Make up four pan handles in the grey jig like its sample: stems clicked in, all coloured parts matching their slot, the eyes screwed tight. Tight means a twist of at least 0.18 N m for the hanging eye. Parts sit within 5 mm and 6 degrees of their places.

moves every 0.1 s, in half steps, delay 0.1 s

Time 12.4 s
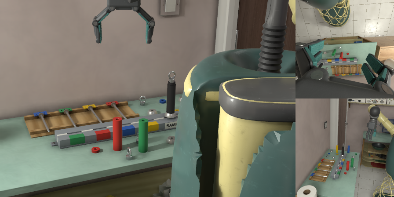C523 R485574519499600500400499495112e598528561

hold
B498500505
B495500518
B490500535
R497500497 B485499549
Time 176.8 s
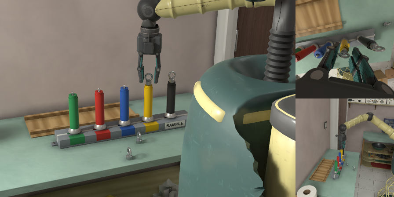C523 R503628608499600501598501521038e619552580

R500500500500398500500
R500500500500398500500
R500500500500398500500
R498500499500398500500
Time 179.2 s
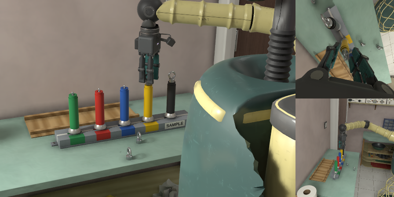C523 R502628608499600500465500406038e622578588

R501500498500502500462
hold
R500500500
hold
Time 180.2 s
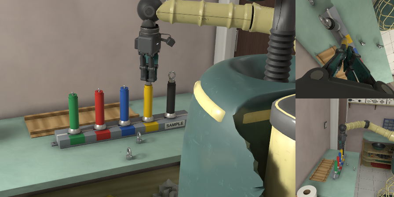C523 R502628608499600500449500414005e622577587

R501500498500602500500
R500500500500604500500e499488498
R500500500501604498500
R500500500500602500500
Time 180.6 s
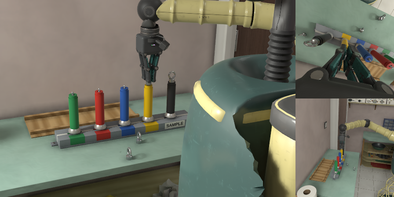C523 R502628608499600500403499475005e622573587

R500500500500602500500
R500500500500602500500
R500500500500602500500e499484496
R501500498500602500500
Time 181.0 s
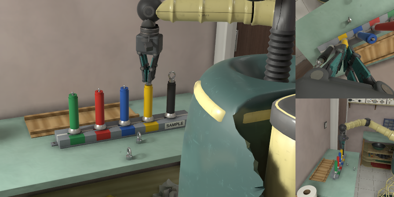C523 R502628608499600500413499550005e622569586

R501500498500602500500
R501500498500604500500
R500500500500604500500
R500500500500602500500e497484495
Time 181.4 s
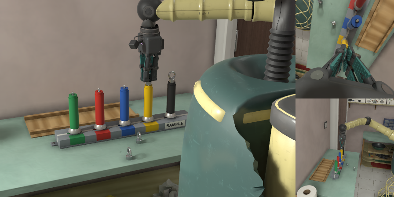C523 R502628608499600501483499599005e621564584

R501500498500602500500
R501500498500602500500
R501500498500602500500
R501500498500602500500
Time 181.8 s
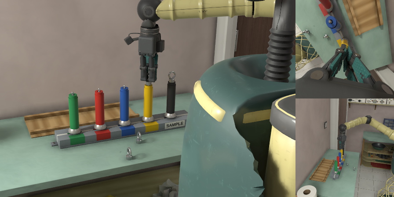C523 R502628608499600501557500582005e621559582

R501500498500602500500
R501500498500604500500e494476490
R501500498500604500500
R501500498498602499500
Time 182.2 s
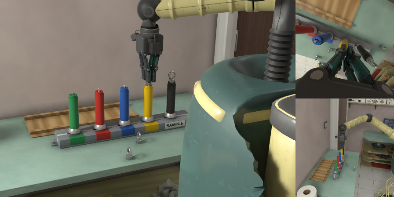C523 R502628608499600501598501518005e619553580

R501500498498604499500
R501500498501606498500
R501500498501606498500e487468486
R501500498498606499500
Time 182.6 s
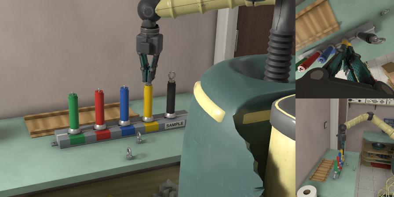C523 R503628608499600501581501442005e617546577

R501500498500608500500
R499500498500608500500
R499500498500596500500
R501500498500558500500
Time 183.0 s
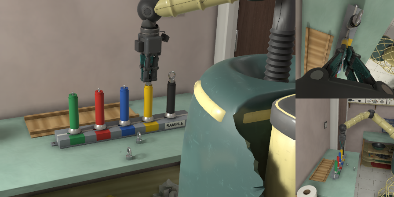C523 R503628608499600501516501401005e614538573

R499500498
hold
hold
R499500498498498499532
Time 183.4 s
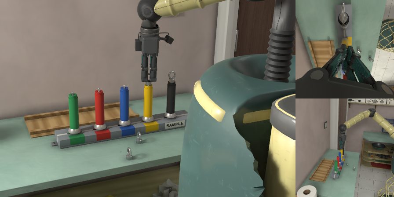C523 R503628608499600501507501400005e613537572

hold
R498500499500500500500
hold
R502500501500490500500
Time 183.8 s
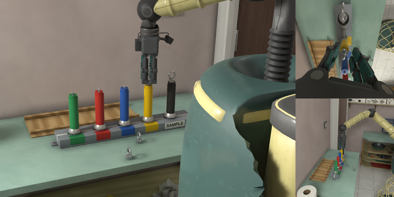C523 R502629608499600500507500400038e613537572

R502500501500450500500
R500500500500410500500
R500500500500394500500e516542523
R500500500500394500500
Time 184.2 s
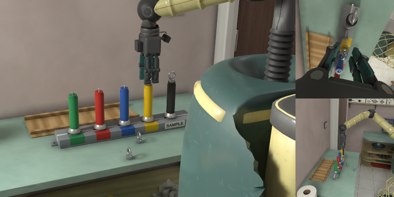C523 R503628608499600500551501414038e616543576

R500500500500394500500
R499500498500394500500
R498500499500394500500
R500500500500396500500e512538516
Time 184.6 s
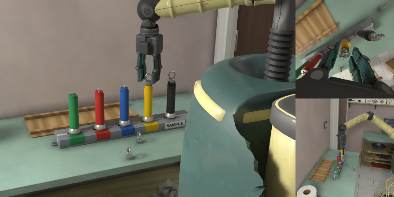C523 R502628608500600500598500478038e618550579

R500500500499398502500
R500502500500398500500
R501500498500398500500
R499498498500398500500
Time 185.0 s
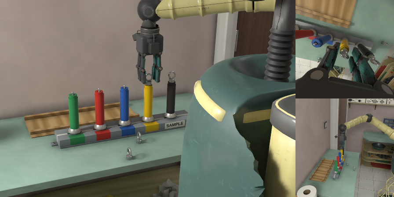C523 R503628608499600500584500554038e620557582

R498500499500398500500
R500502500500398500500
R500500500500398500500e506530510
R501500498500398500500
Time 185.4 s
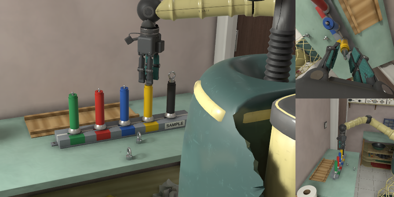C523 R503628608499600500522500598038e621563584

R500500500500398500500
R498500499500398500500
R500500500500398500500
R500498500500396500500e502526507
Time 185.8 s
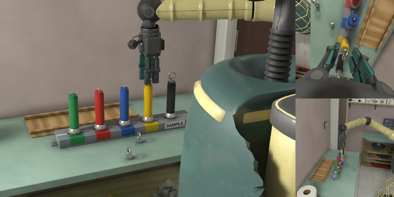C523 R502628608499600501447499585038e622567585

R500500500500398500500
R498500499500398500500
R499500498500398500500
R499500498500398500500
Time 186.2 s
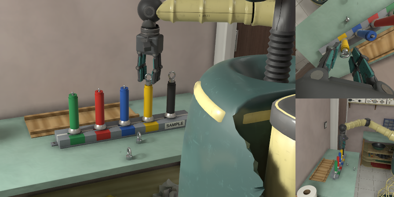C523 R502628608499600500401499513038e622572586

R500500500500398500500
R500500500501398498500e498522506
R500500500501398498500
R498500499500398500500
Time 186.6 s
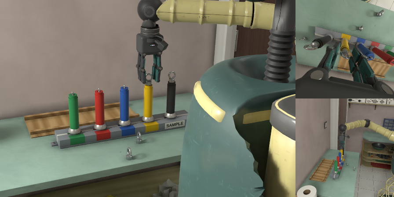C523 R503628608499600500415500448038e622576587

R501500498500398500500
R501500498500420500500
R498498499500462500500
hold
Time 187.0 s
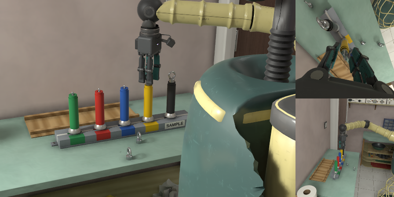C523 R503628608499600500464500407038e622578588

hold
R500500500
R500500500500500500462
hold
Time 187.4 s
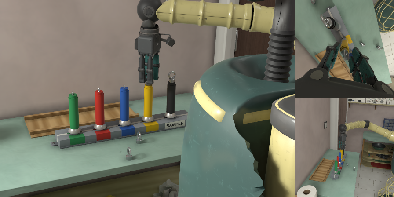C523 R503628608499600500465500406038e622578588

hold
hold
hold
hold
R500500500500524500500
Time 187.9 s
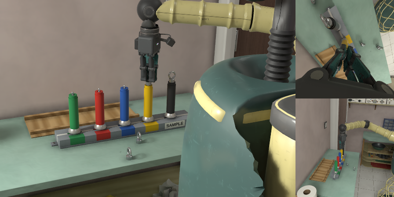C523 R503628608499600500465500406005e622578588

R500500500500566500500e498496499
R499500498500594500500
R501500498500600500500
R500500500500602500500
